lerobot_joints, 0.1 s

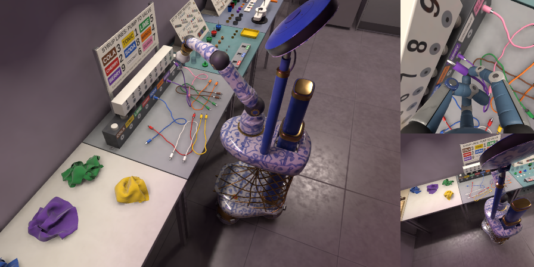R joints -20 33 -58 88 41 49 135, 621 -199 1048, 43 -16 -89, -90 0 -44, 17, tips 0 28 102, 11 5 146, -9 3 146. Torso joints 497. Base. Camera -143 1226 2169, 27 -62 -74, -92 -39 -1
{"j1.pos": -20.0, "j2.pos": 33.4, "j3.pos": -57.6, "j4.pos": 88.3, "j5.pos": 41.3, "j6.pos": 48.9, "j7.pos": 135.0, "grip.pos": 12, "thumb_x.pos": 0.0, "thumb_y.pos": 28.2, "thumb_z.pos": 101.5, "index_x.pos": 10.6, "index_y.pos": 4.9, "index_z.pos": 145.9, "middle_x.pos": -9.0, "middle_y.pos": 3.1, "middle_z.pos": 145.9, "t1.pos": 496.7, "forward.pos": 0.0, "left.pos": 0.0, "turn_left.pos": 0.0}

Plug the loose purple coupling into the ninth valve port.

{"j1.pos": -10.8, "j2.pos": 35.9, "j3.pos": -54.3, "j4.pos": 82.4, "j5.pos": 42.2, "j6.pos": 52.7, "j7.pos": 127.1, "grip.pos": 1, "thumb_x.pos": 0.0, "thumb_y.pos": 28.2, "thumb_z.pos": 102.0, "index_x.pos": 1.9, "index_y.pos": 3.1, "index_z.pos": 141.9, "middle_x.pos": -0.1, "middle_y.pos": 1.5, "middle_z.pos": 141.8, "t1.pos": 496.7, "forward.pos": 0.0, "left.pos": 0.0, "turn_left.pos": 0.0}
